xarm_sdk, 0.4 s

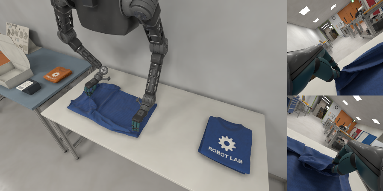R 108 -199 884, 37 -10 -93, 89 -26 38, 0, tips 14 43 124, 22 52 126, 4 51 125, -12 47 121. L 208 262 859, 45 -1 -90, -90 1 -45, 0, tips 17 -40 124, 21 -53 126, 2 -46 125, -13 -47 122. Base. Camera 725 602 1745, -64 -34 -69, -46 89 0
right.set_servo_cartesian([107.9, -199.2, 884.1, 157.8, -0.4, 74.1])
right.set_gripper_position(0)
right.move_thumb(13.6, 42.7, 124.5)
right.move_index(21.6, 52.5, 126.3)
right.move_middle(4.3, 51.1, 125.3)
right.move_ring(-12.4, 47.2, 121.3)
left.set_servo_cartesian([207.8, 262.0, 858.7, -153.5, 0.1, -90.8])
left.set_gripper_position(0)
left.move_thumb(16.6, -40.5, 123.8)
left.move_index(21.4, -53.1, 126.4)
left.move_middle(2.4, -46.5, 125.0)
left.move_ring(-12.9, -46.7, 121.6)
base.move(0.0, 0.0, 0.0)

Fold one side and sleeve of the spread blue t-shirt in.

right.set_servo_cartesian([90.8, -198.1, 863.0, 155.6, -0.5, 70.9])
right.move_thumb(20.0, 81.0, 102.5)
right.move_index(18.6, 26.1, 113.0)
right.move_middle(4.9, 40.3, 119.3)
right.move_ring(-12.4, 47.1, 121.3)
left.set_servo_cartesian([201.2, 262.6, 849.3, -151.7, 0.2, -90.8])
left.move_thumb(20.2, -75.7, 104.3)
left.move_index(18.8, -27.6, 113.9)
left.move_middle(5.0, -37.2, 119.1)
left.move_ring(-12.9, -46.6, 121.6)
